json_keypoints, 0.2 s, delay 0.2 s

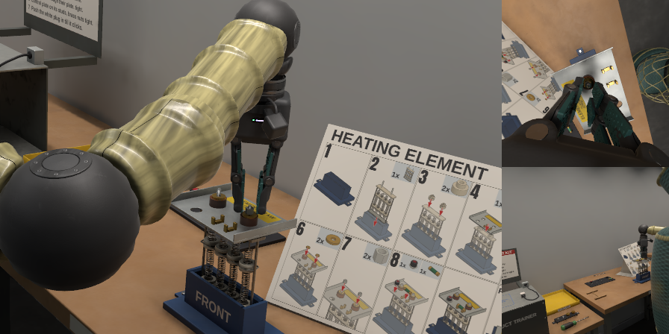R 740 -338 216, 1 1 -100, -86 50 0, 18. Camera 169 -1254 646, 49 80 -34, 86 -50 9
{"arm": {"points": [738.8, -338.8, 335.7, 756.5, -347.3, 215.8, 723.4, -327.9, 215.7]}}

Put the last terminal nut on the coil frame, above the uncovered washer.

{"arm": {"points": [751.2, -308.3, 372.3, 769.3, -315.7, 252.3, 735.3, -297.7, 252.2]}}
